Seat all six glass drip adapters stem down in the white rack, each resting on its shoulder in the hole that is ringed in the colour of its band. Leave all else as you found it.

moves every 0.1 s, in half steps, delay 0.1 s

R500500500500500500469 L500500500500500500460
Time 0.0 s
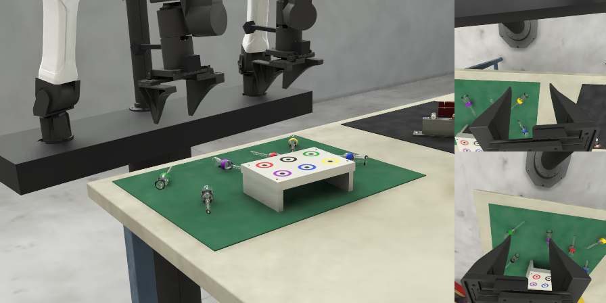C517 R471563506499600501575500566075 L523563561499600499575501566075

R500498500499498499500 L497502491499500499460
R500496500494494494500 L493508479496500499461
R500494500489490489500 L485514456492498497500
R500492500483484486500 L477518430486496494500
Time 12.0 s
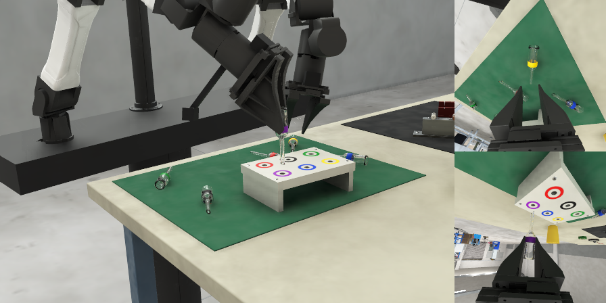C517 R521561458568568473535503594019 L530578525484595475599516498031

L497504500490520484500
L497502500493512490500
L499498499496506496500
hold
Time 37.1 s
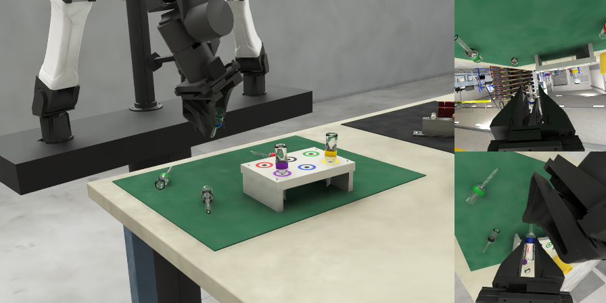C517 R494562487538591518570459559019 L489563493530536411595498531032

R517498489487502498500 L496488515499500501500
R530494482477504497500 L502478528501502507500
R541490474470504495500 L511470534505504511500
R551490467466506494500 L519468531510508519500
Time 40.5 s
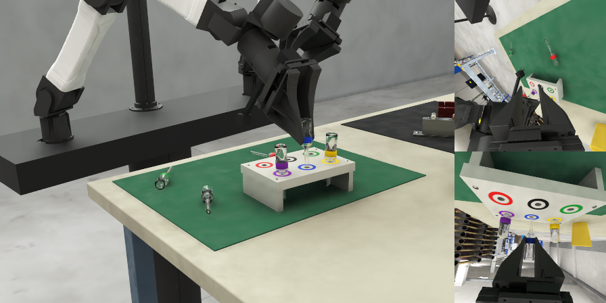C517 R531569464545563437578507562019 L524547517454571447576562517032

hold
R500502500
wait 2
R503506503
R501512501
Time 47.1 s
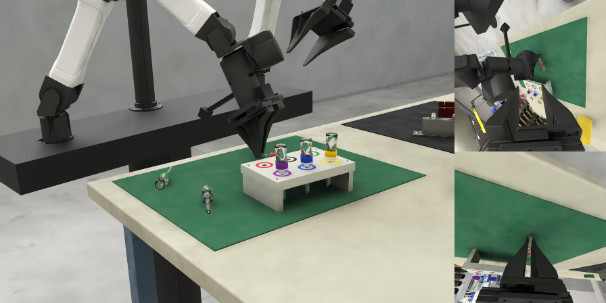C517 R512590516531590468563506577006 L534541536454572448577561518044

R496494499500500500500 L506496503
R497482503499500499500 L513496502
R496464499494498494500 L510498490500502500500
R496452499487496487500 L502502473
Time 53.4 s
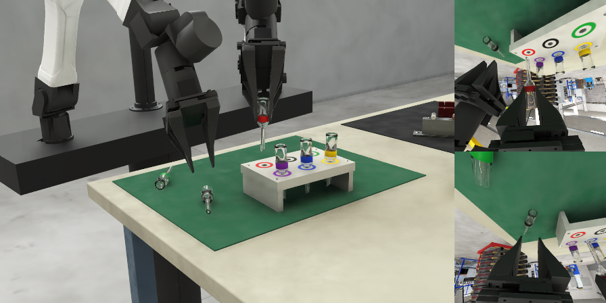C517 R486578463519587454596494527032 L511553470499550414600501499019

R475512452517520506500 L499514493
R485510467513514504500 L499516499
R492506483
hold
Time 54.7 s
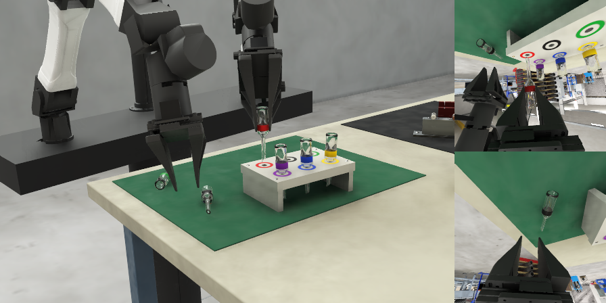C517 R481580452508593464599496512032 L510556469500548412600498499019

L501522501
L497518500
L499518501
L499510501
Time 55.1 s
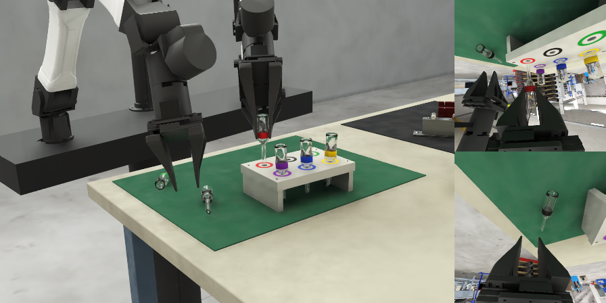C517 R481580452508593464599496512032 L511559469500548412600498499019

L501508501500498500500
hold
hold
hold
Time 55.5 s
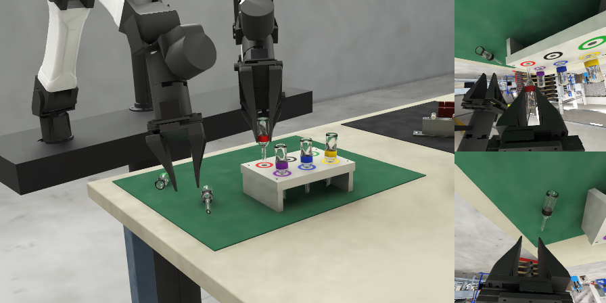C517 R481580452508593464599496512032 L511560469501547412600498500019

L500506500
L500512500
L499522501
L499534501
L500540500
L500538500
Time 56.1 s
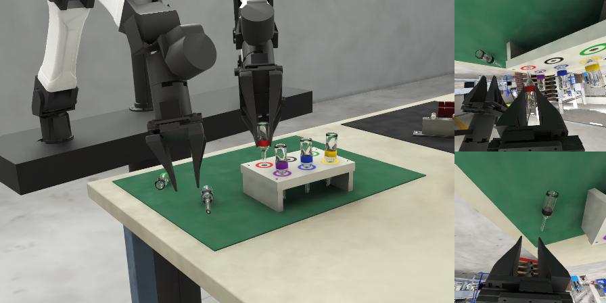C517 R481580452508593464599496512032 L510563469501547412600498500019

L500532500
L503524500
L500516500
hold
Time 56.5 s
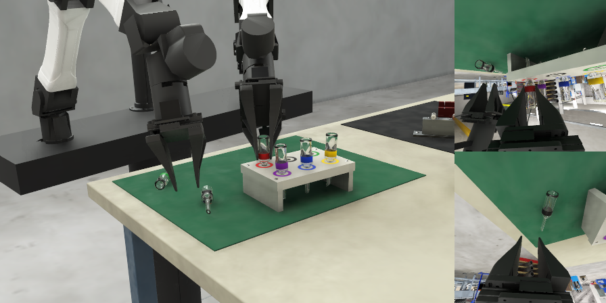C517 R481580452508593464599496512032 L511568469501547412600498500019

hold
L501510501501500499515
hold
L501512501
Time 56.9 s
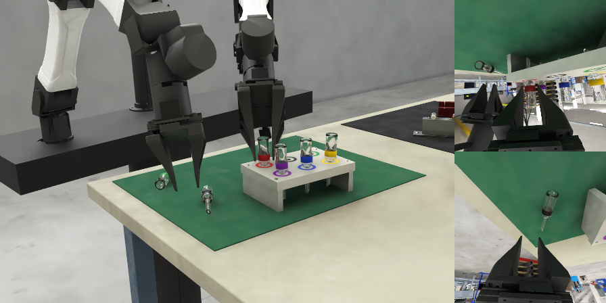C517 R481580452508593464599496512032 L510568468501547412600497499034

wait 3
R508504503 L500502506
R517506506 L500492514500500500500
R528508509500500500500 L500478525500502500500
R537510515 L497460534
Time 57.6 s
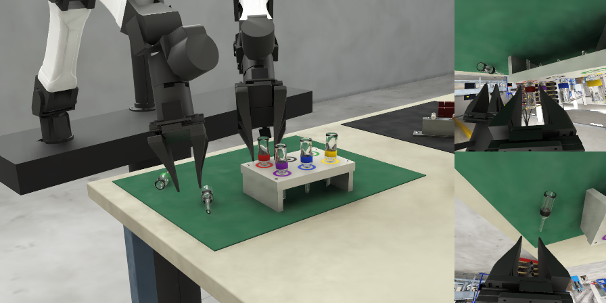C517 R483581453508593464599496512032 L511568470501548412600497499034

R534510515 L491444534493504498500
R522508512 L490444532489506497500
R511504506499500501500 L480462531487508496500
L474484528486510494500
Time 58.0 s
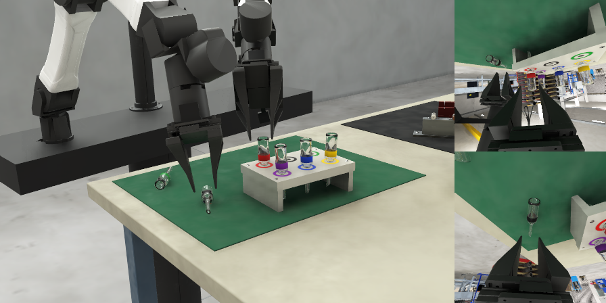C517 R488582455508593464599496512032 L509560477499545411600496497034

R503502500 L476502521489510494500
R503504500500500500500 L484506515492508494500
L491500508494504497500
L496494504
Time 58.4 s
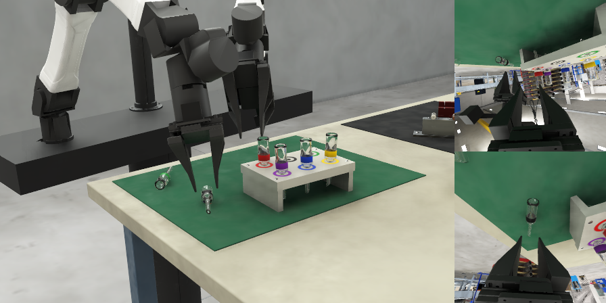C517 R488582455508593463599496512032 L505561481496539408599492492034

hold
hold
R500510500
R500516497
R501526499
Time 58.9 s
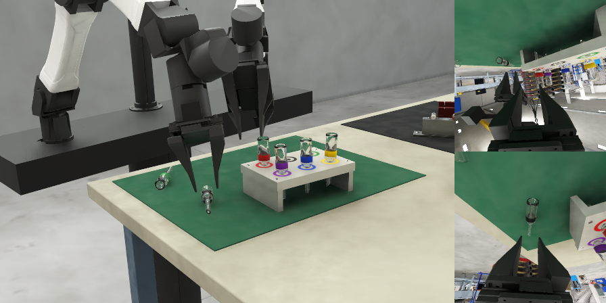C517 R488582455508593463599496512032 L505562481496539408599492492034

R500532497501500501500
R499534496
R499532496
R497524497
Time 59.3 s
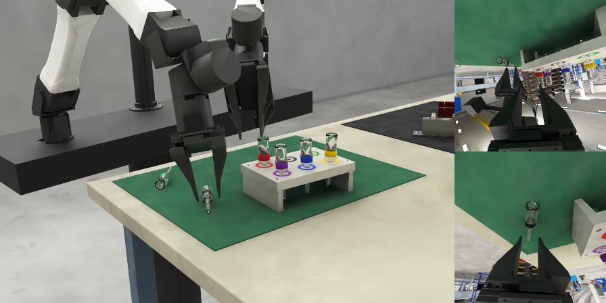C517 R489587454508593463599496512032 L505562481496539408599492492034

R497518497
hold
hold
hold
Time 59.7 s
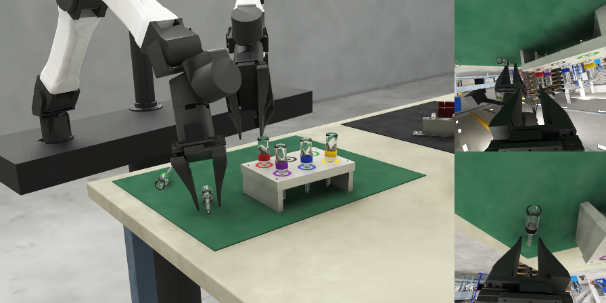C517 R489590453508593463599496512032 L505562481496539408599492492034

R497506500503500500474
hold
hold
hold
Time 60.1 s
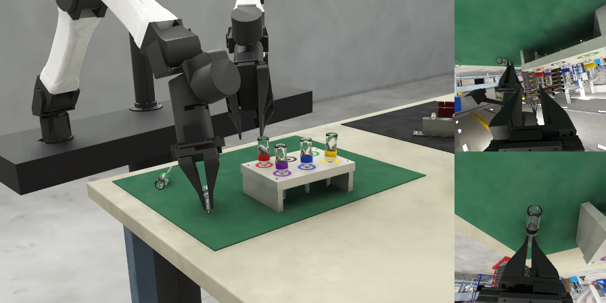C517 R489590453508593464599496512006 L505562481496539408599492492034

hold
hold
R500504500500500500497
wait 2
R497506500501500501505
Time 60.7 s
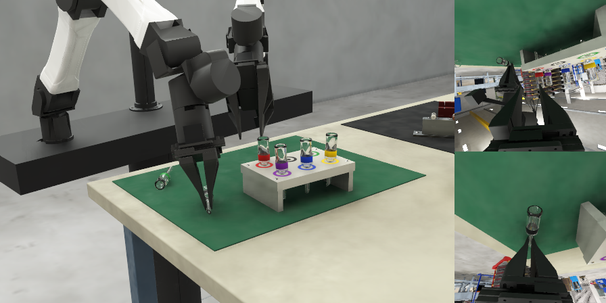C517 R489590453508593463599496512006 L505562481496539408599492492034

hold
R496504499
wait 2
R500494503500500500500 L493486501496502499510
R500480506501500499500 L487484504493504498500
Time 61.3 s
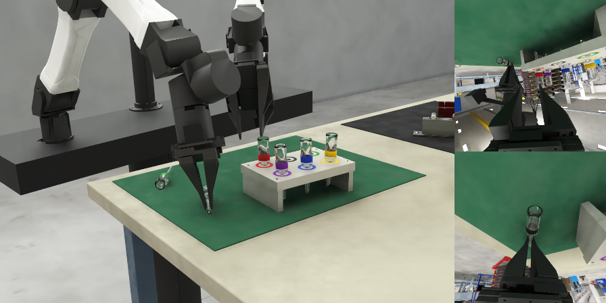C517 R489590453508593463599496512006 L505562481496539408599492492034

R496462510504502496500 L480484511489508497500
R497450517510502493500 L476484515486510494500
R497448523519506488500 L473484521485512493500
R494456528526508483500 L470482524483512491500
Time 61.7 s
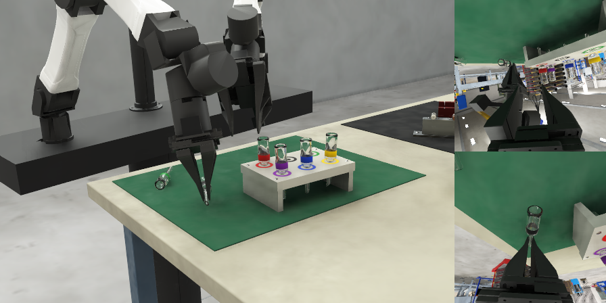C517 R488585456509594468599494511006 L502560483492534406599488488044

R491464534530508482500 L471480528483512491500
R491468537533508482500 L470480529483512491500
R492468538533508482500 L471480531483512491500
R492468538533508482500 L471480531483512491500
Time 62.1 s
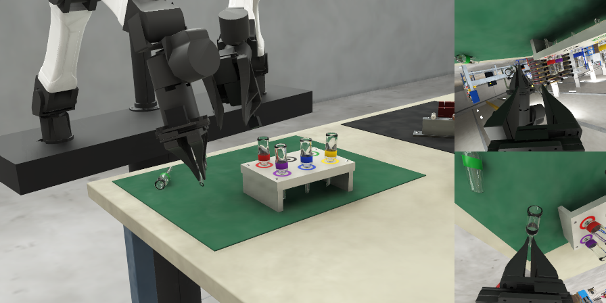C517 R486579463518597487598482504006 L496557488487524404596481482044

R494466537534508481500 L470480529483512491500
R492468538536508482500 L470482526482514493500
R492468538536508482500 L469484522483514494500
R494466537534508484500 L469484519485512493500
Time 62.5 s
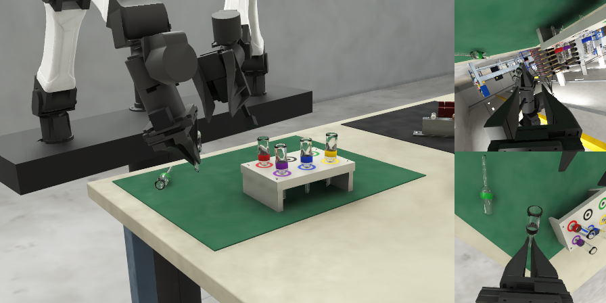C517 R484574471529595509596472493006 L491554493480515403593473477044

R491466537536508482500 L463486514483512491500
R491468537536508482500 L460488505483512491500
R491470534533508482500 L459492495485512493500
R494472531529508483500 L461498488487512493500
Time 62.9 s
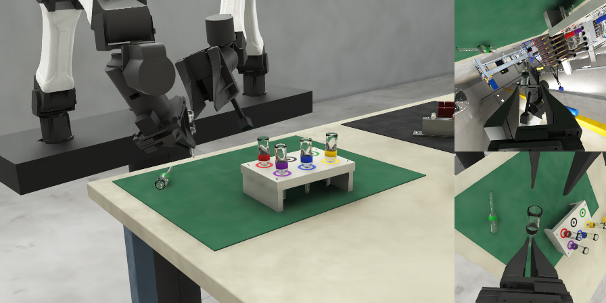C517 R483569477539588527592465481006 L485553496474507404590466473044

R495476524521506488500 L468502487492508494500
R496482515514502492500 L476500490493506496500
R497488508509500494500 L485498493
hold
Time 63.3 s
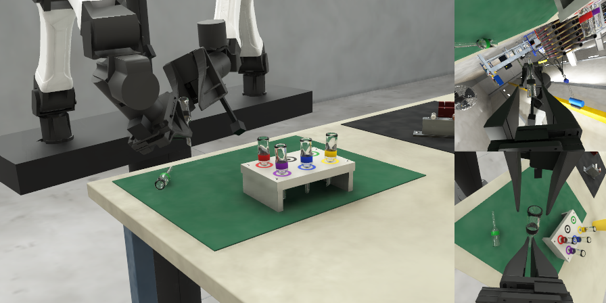C517 R482565483548577541587461470006 L478552494468500405586459470044

hold
hold
L497500494
L496500490501500499500
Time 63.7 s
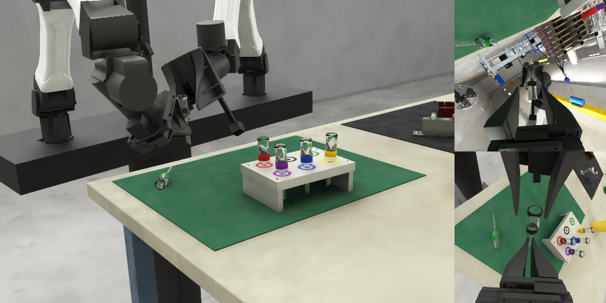C517 R482564483549576542587461470006 L478551493467500405586459470044

L490500484
L495500480501498499500
L493502479
L495504480
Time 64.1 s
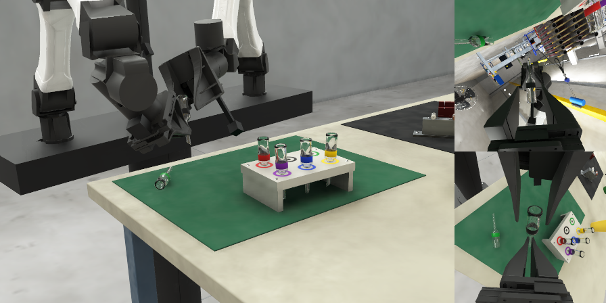C517 R482564483549576542587461470006 L477551490468500405586459471044

L493504484
L490504490
hold
hold
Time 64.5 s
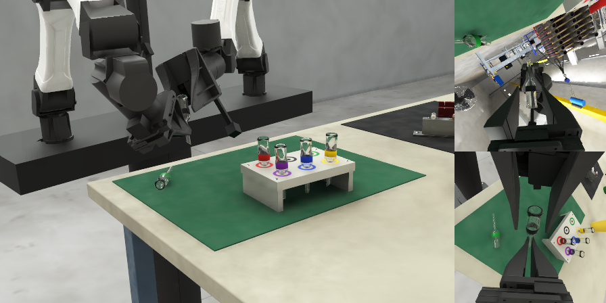C517 R482564483549576542587461470006 L476551487468500405586459471044

L500504497
hold
L497504500501500499471
hold
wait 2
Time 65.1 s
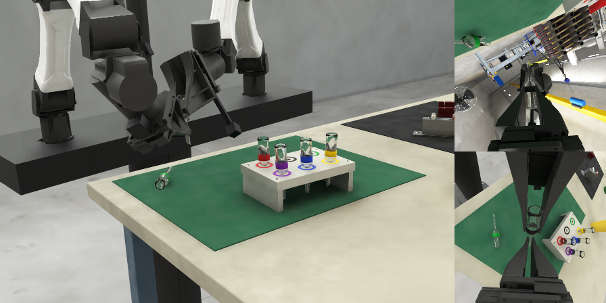C517 R482564483549577542587461470006 L476551487468500405586459471019

hold
L497504500500500500494
hold
hold
R500498500501502499526
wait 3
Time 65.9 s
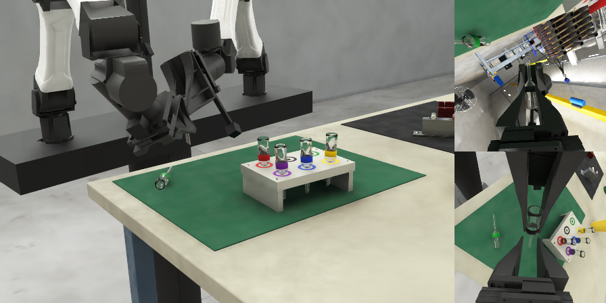C517 R482564483549576542587461470032 L476551487468500405586459471019

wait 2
R496488496
R490482493500500500500 L501504499
R485478490494500503500 L510500496504498501500
R480480494489500505500 L518496493507496504500
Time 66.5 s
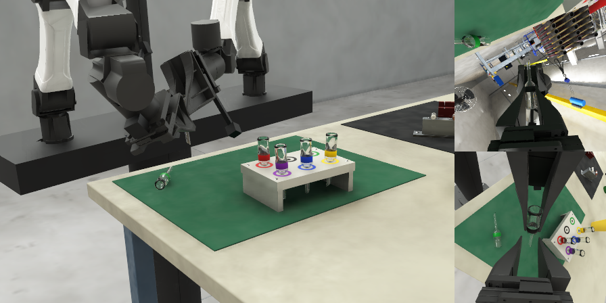C517 R481563483549576543587462469032 L476551487468500405586459471019

R482492504481498510500 L544490488515490507500
R484506515474498517500 L564482483520484512500
R484520521470498521500 L572474480522480514500
R487526527469498522500 L575474480525480515500
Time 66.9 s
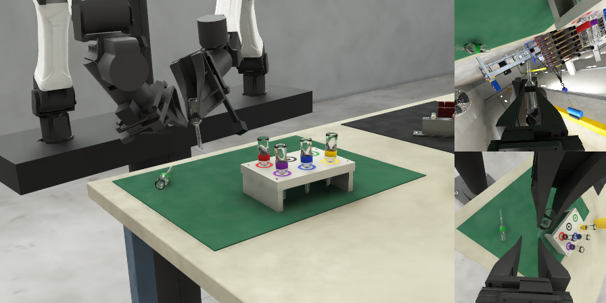C517 R478562483544582536589463474032 L482552486472509404589464471019

R488528525469498522500 L574480481527480513500
R487528524469498522500 L575488483530480513500
R487526524467498524500 L575494483530480513500
R487526524467498524500 L575498477530480513500
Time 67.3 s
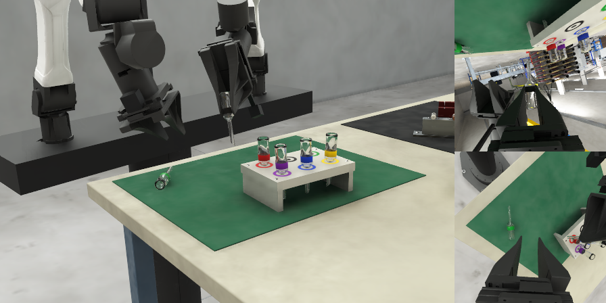C517 R475568488529595514595474483032 L498551482485528405596480479019

R487526521466498522500 L578506474530480513500
R487526521466498522500 L578512474530482513500
R487524521466498522500 L570518480527484510500
R487524521466498522500 L558518482522486509500
